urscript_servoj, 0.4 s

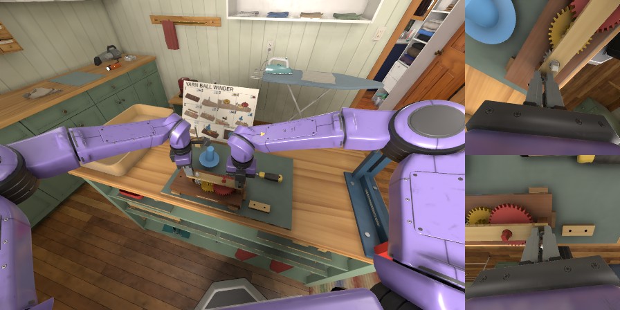R joints 123 26 57 107 94 78 58, 456 -72 100, 1 2 -100, -23 -97 -2, 10. L joints 115 29 60 91 87 87 -60, 535 121 100, 1 0 -100, -100 -5 -1, 9. Torso joints 736. Base. Head -6 46. Camera 129 -9 593, 69 -7 -72, -11 -99 0
servoj([2.1537, 0.4571, 0.9873, 1.8653, 1.6323, 1.3589, 1.0050]) # right
rq_move(229) # right
servoj([2.0121, 0.5045, 1.0450, 1.5888, 1.5168, 1.5212, -1.0390]) # left
rq_move(230) # left
set_torso([0.736])
set_base([0.000, 0.000, 0.0000])
set_head([-0.1077, 0.8001])

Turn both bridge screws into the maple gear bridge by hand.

servoj([2.1748, 0.4316, 0.9628, 1.8678, 1.6380, 1.3415, 2.0548]) # right
rq_move(254) # right
servoj([2.0118, 0.5037, 1.0401, 1.5830, 1.5370, 1.5109, -2.1158]) # left
rq_move(254) # left
set_base([0.000, 0.000, -0.0003])
